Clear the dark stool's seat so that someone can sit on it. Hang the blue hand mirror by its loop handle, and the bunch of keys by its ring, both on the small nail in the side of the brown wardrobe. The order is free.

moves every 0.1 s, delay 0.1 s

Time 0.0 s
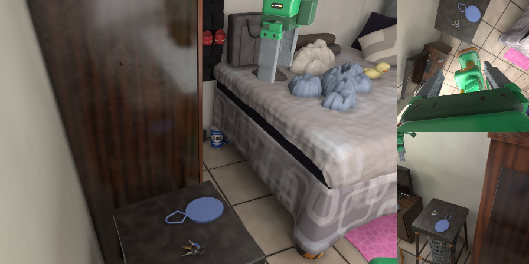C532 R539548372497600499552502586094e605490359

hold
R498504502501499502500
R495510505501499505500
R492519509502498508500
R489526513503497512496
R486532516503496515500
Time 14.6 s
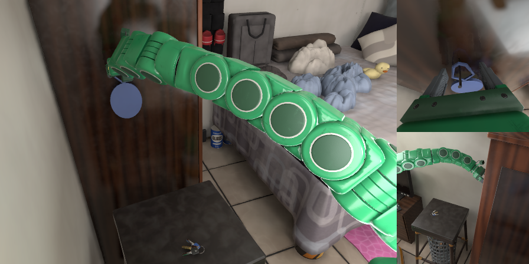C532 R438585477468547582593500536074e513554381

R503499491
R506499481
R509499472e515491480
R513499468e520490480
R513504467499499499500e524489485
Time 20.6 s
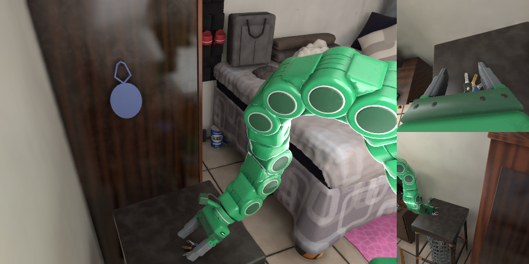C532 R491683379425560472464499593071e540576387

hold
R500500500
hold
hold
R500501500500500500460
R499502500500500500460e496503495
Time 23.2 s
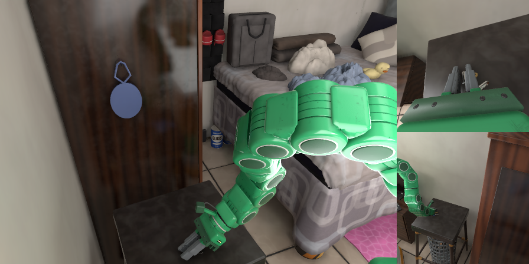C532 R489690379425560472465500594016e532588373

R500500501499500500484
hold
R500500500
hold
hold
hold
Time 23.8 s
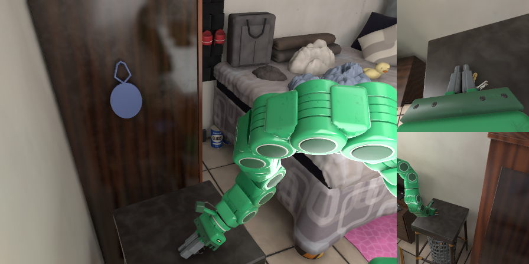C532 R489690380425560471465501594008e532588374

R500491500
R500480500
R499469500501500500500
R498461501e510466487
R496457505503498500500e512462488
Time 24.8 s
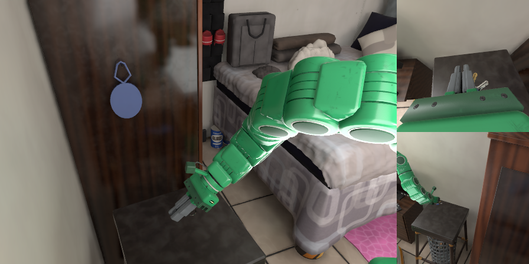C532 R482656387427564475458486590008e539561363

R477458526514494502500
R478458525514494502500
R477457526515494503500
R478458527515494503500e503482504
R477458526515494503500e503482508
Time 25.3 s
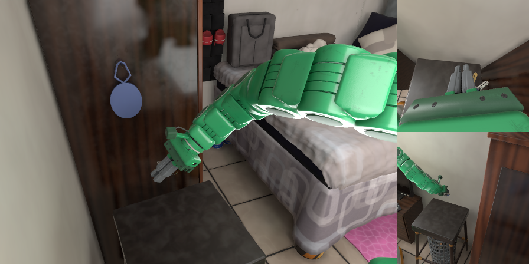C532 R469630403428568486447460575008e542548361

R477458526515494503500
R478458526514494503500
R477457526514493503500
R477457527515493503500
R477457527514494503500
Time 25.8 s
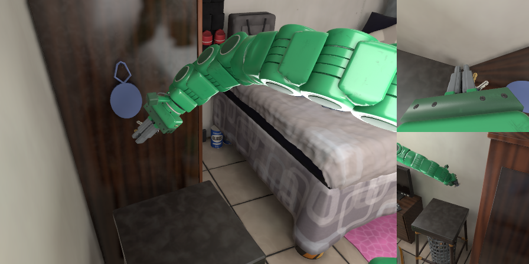C532 R456607417428569495440441553008e543540368

R477458527514494503500
R478459527514493503500e505488529
R478461527513493503500e504485534
R479464528512494503500e502488535
R480472529510496503500e500496536
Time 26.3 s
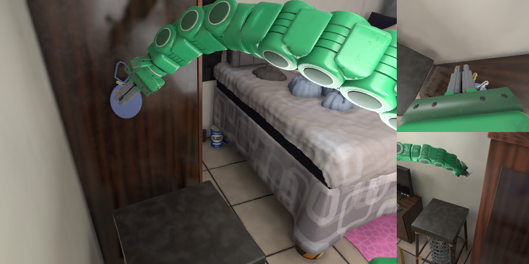C532 R444585431426567504436429529008e545533385

R482478529507497502500e499504538
R485486530504498502500e497508539
R486495532502498502500e494512539
R488499530
R492502523
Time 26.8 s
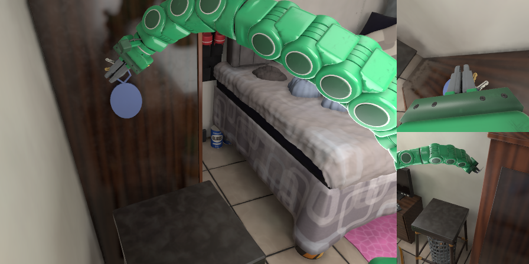C532 R436578447425566506436426521008e542538405

R495502513
R498502505
R499501502
hold
hold
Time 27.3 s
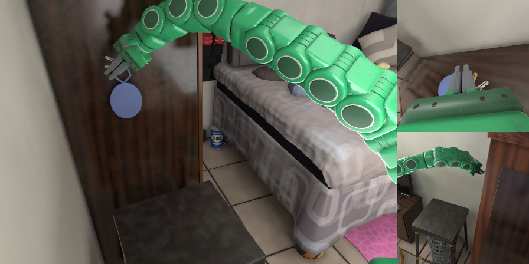C532 R434578451424565506437425521008e542542410

hold
R499501501
R498501502
R497502503
R497502504
R498502505
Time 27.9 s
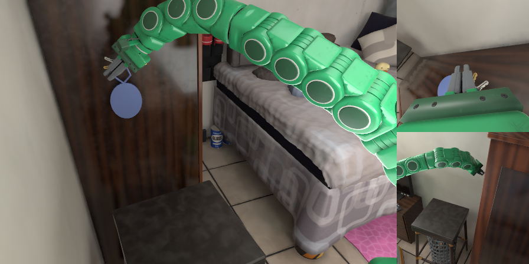C532 R433579452424565506437425521008e541544412

R498501505500501500500
R498501505
R498501505
R498501505
R497501504
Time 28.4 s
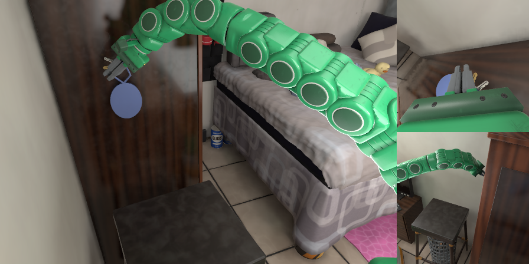C532 R432580454425565507437425521008e540546415

R497502504
R498503504
R499503503
R499503502
R499503503
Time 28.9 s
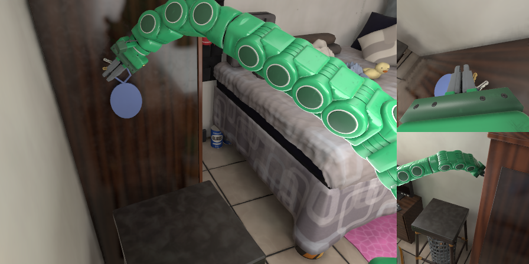C532 R431581456425565506437425521008e538549417

R499502505
R499501505
R499501505
R498501504
R498502504
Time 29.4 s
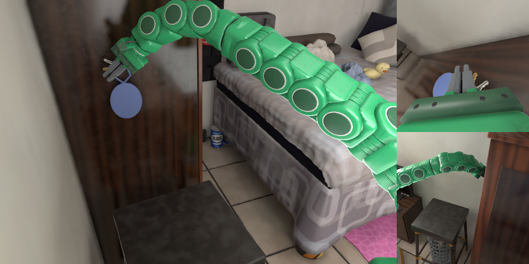C532 R430582459425565506437425521008e537552419

R499503503
R500504501
R500503500
R500499500
hold
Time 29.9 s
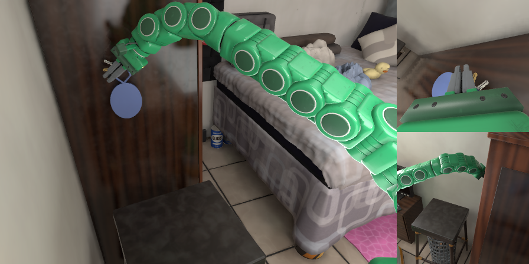C532 R430583460425565507437425521008e537553420

hold
hold
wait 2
R500500500500500500519
hold
hold
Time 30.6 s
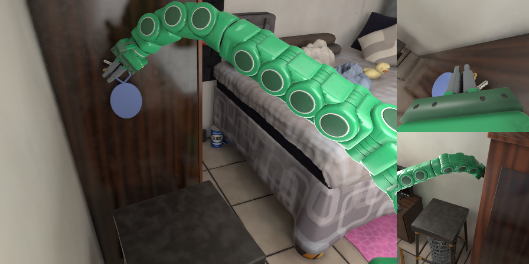C532 R430583460424565506437425521017e537553420

hold
R500500499500500500503
R502499493
R505499486500500500511
R508499479
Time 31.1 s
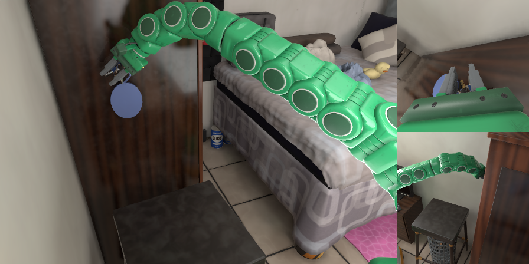C532 R431583456424565506437425521041e538550417

R510498475500500500525
R511499472
R511498471
R511499471500500499520
R511500470e504486463
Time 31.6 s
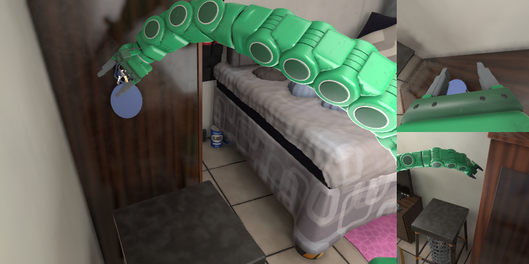C532 R436583443424565507438425521073e542540402

R511499469
R510500472500500499509
R507499478
R504500486
hold
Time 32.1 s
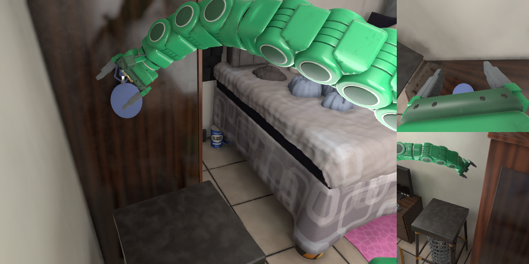C532 R441583430424565507438425521094e543533381

R500500498
hold
hold
hold
hold
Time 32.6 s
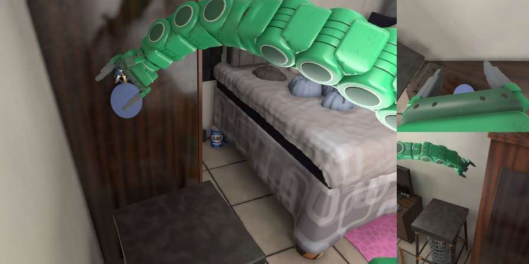C532 R441583429425565507437425521094e543533381

hold
hold
hold
hold
hold
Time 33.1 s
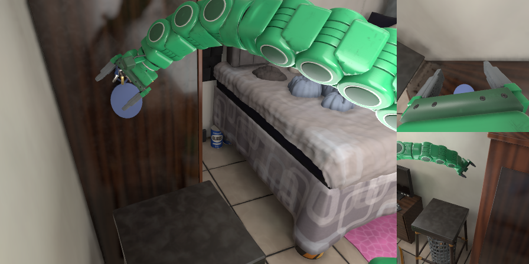C532 R441583429425565507437425521094e543533381

hold
hold
hold
hold
hold
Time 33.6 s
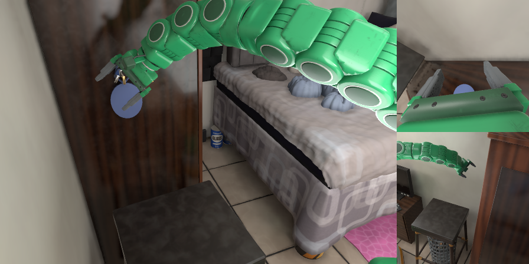C532 R441583429425565507437425521094e543533381

hold
hold
hold
hold
hold
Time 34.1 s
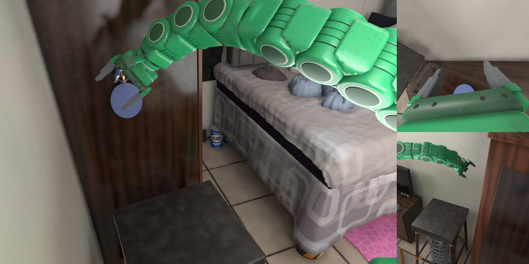C532 R441583429425565507437425521094e543533381

hold
hold
hold
hold
hold
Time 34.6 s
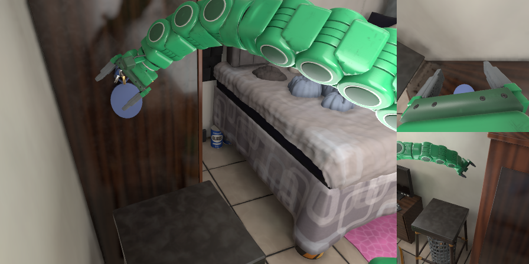C532 R441583429425565507437425521094e543533381

done
